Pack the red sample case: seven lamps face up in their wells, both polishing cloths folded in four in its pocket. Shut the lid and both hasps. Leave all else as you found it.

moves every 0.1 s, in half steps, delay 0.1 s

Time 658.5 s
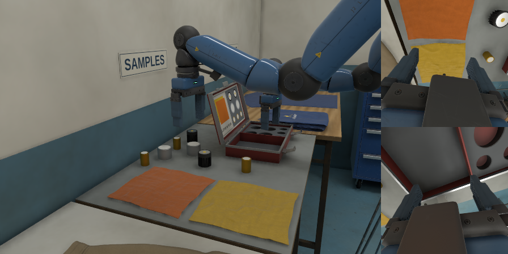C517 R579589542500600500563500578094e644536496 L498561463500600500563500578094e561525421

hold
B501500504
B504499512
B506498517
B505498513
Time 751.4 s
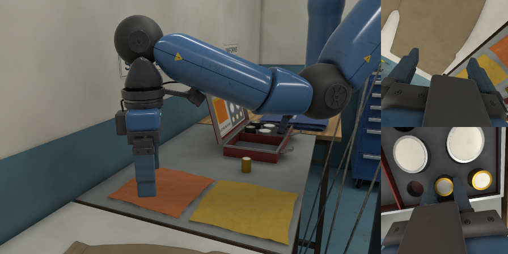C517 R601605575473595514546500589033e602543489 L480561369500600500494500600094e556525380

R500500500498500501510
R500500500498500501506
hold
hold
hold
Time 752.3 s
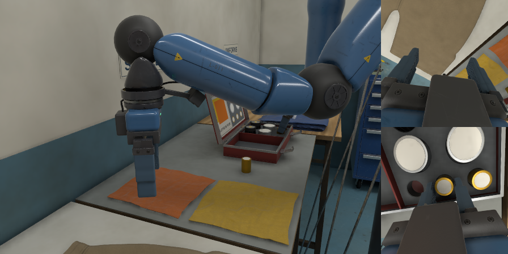C517 R601604575472595514546501589039e602543489 L480561369500600500494500600094e556525380

R500470500
R500464500
R500468500
R500476500
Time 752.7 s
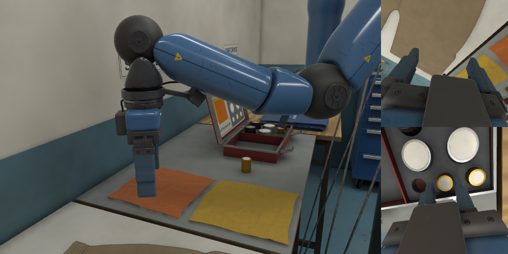C517 R601597575472595514546501589039e602543489 L480561369500600500494500600094e556525380

hold
hold
hold
R487496502498500497500
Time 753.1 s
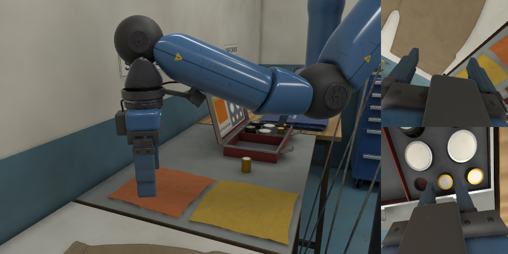C517 R601596575472595514546501589039e602543489 L480561369500600500494500600094e556525380

R471490504497500492505
R452486502495500489500
R436484499492500486508
R427482493493500483500
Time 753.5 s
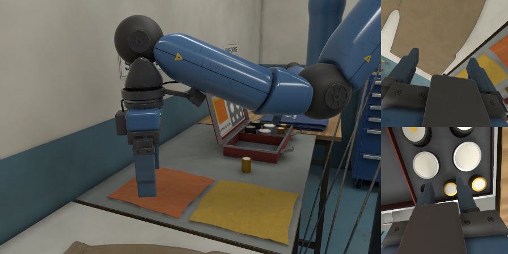C517 R591593576481598510546500589047e603543491 L480561369500600500494500600094e556525380

R422482484493500483504
R423486471491500484500
R428492461491500484500
R432496450492500486500
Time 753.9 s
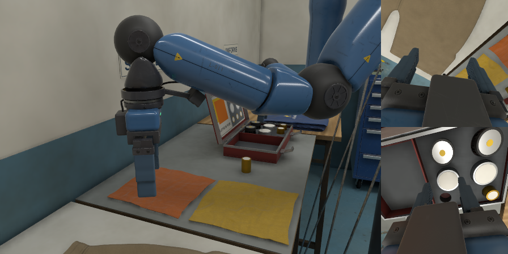C517 R574590570494600504546499589051e604543493 L480561369500600500494500600094e556525380

R435496443491498487504
R437498439492498489500
R440498437494498492500
R442500433497498495500
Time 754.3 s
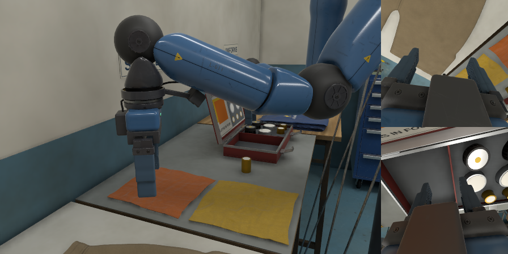C517 R560590557504600499545499589055e604543494 L480561369500600500494500600094e556525380

R446500431496500498500
R452502426497500500500
R457502422
R463504421
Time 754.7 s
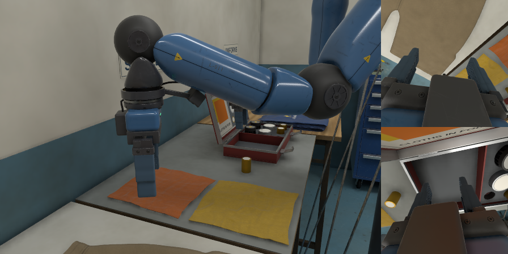C517 R549590541506600498545499589055e607543492 L480561369500600500494500600094e556525380

R468504417
R473506416
R477508416
R485510413496500498500
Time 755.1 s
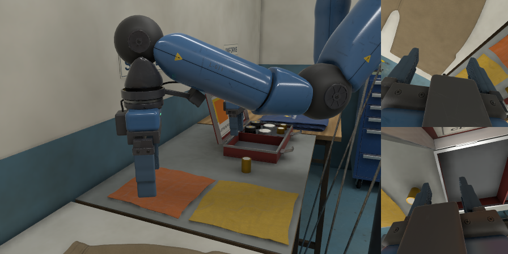C517 R542591523505600499545499589055e611542492 L480561369500600500494500600094e556525380

R492512413495500496500
R502516413
R511518416496500498500
R521518426
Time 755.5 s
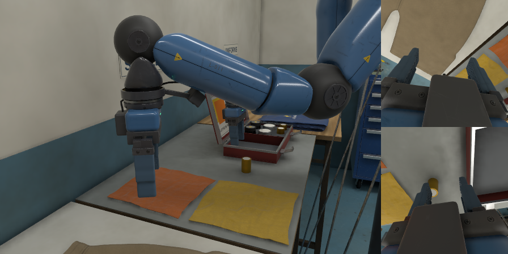C517 R542594504508600497545499589055e616542493 L480561369500600500494500600094e556525380

R525518443
R524516461
R515510477
R509506489
